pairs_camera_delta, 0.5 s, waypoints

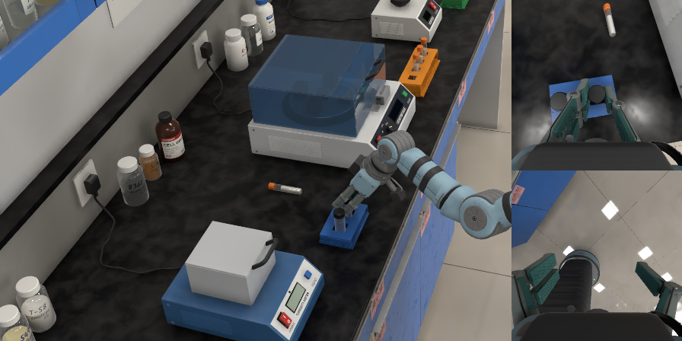R 861 -217 2056, 12 78 61, 92 -32 23, 120. L 209 71 1946, -36 52 78, 53 -57 62, 24. Camera 1329, -12 -78 -61

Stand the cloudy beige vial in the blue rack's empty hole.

R: position x=-1 y=+0 z=+1 rotation rx=+0.0 ry=+0.0 rz=+0.0 | L: position x=+0 y=+0 z=+0 rotation rx=-0.3 ry=+0.3 rz=-0.3 grip=-6
